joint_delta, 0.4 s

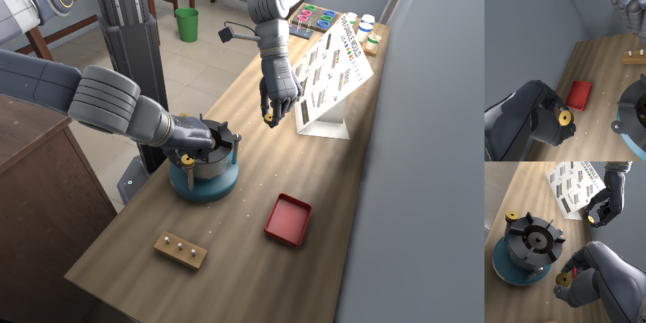R joints 35 90 -86 72 121 -76 -63, 516 -88 220, 0 0 -100, -12 99 0, 11, tips 16 29 124, 16 64 125, 6 45 63, -10 43 56, -22 42 51. L joints 46 96 -87 108 67 -70 57, 506 130 234, -1 0 -100, -98 18 1, 10, tips 15 -30 124, 15 -65 125, 7 -45 63, -10 -43 56, -22 -42 51. Torso joints 587. Base. Camera 847 -221 649, -48 41 -77, 55 83 10

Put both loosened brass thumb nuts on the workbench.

R481416454424457550427489t501520493i502482494m500499501r500500500l500500500 L561455477367536597299490t502482495i503515495m500500500r500501500l501500500 B500500500
